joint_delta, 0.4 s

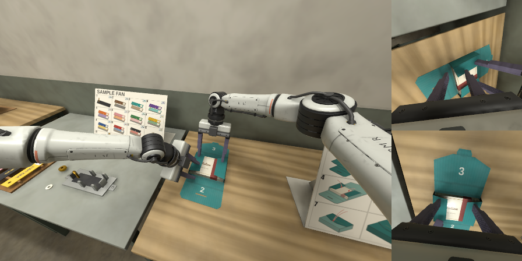R joints 94 24 -108 58 -66 85 61, 546 -181 45, -21 12 -97, -51 -86 0, 100. L joints 98 15 -114 96 -100 36 140, 491 -90 42, 25 -49 -84, 72 -48 50, 50. Torso joints 367. Base. Camera 155 -19 501, 78 -18 -59, -22 -97 0

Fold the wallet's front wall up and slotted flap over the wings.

R499500500499499499500500 L565462493540597611304500 B500500500
